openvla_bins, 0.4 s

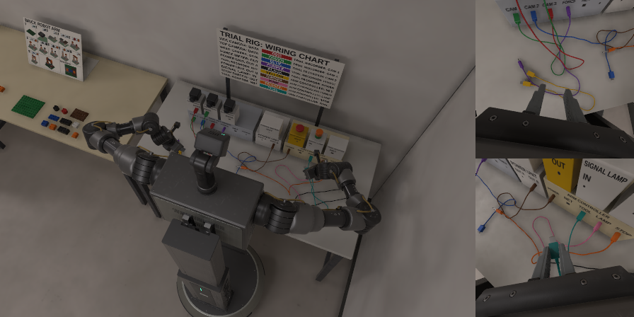R 350 59 1887, -21 2 98, 90 -38 21, 17. L -292 -59 1930, 28 21 94, 69 63 -35, 36. Base. Camera 1874, -1 -48 -88

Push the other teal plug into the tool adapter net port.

162 115 139 128 157 180 0 128 128 128 128 128 128 83 128 128 128
